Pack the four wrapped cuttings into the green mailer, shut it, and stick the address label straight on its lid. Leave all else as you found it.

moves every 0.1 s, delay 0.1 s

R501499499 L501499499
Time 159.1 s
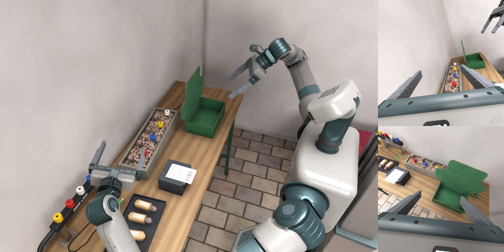C541 R542668506434574509508495600128e631660558 L438669414500511599598521498128e485714300

B499497500
B497490502
B494480504
B490469506
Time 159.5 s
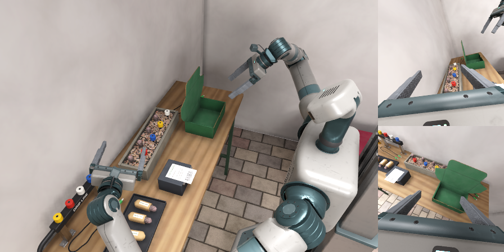C541 R543668508434575509508495600128e633660561 L440669415499511599598520498128e488714302

B487460507
B485451508
B483444510
B481438511
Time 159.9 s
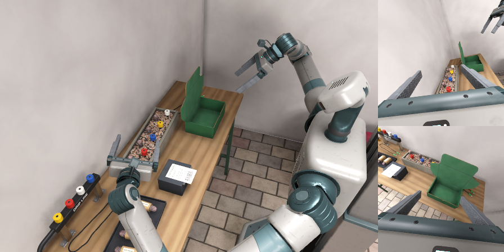C541 R554668521434574507506495600128e643660575 L454669426497511599598520501128e504714313

B480435512
B480432512
B480431513
B479431512
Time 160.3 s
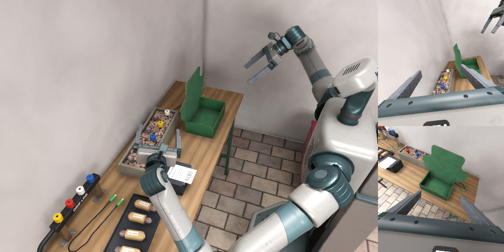C541 R569668540433574505502495600128e656660597 L472669442494511599598521504128e526714331

B480434512
B481438511
B483444510
B485451509
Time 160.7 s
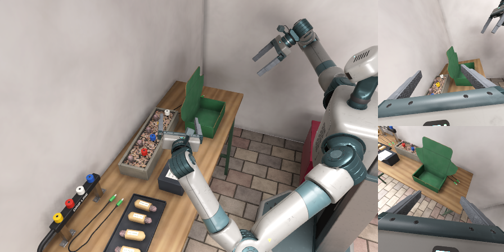C541 R583668559433574503499496600128e667660618 L489669457490511599598521507128e546714347

B487459508
B490468506
B493478504
B496488502
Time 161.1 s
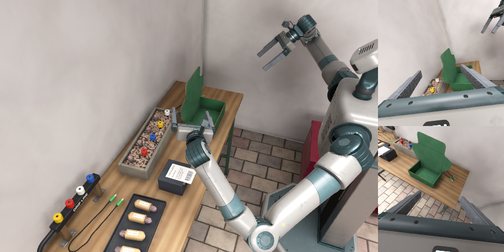C541 R590668569433574501497496600128e673660630 L498668466489511599597521509128e557714357

hold
hold
hold
hold
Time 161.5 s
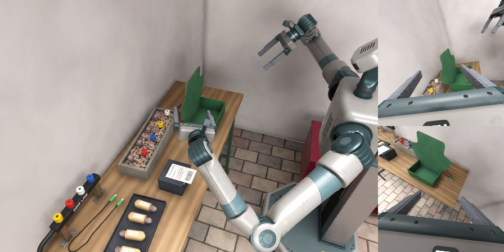C541 R590668569433575502497495600128e674660630 L498669465488511599597520509128e558714357

hold
hold
L500499499
L498500499500499501500
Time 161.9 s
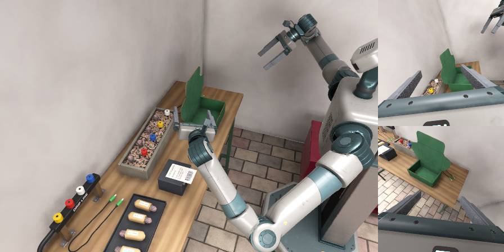C541 R590668569433574501497495600128e674660630 L499669466488511599597521509128e558714357

L495501499499498503500
L492502499498496505500
L489502498498495506500
L485502497497494508500
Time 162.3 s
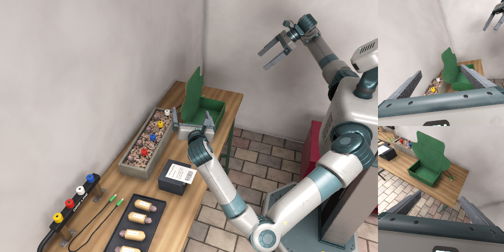C541 R590668569433574501497495600128e674660630 L496669465485512598596525512128e558714357

L482503497497493509500
L478503496496491512500
L476503494495490513500
L473502492494489515500
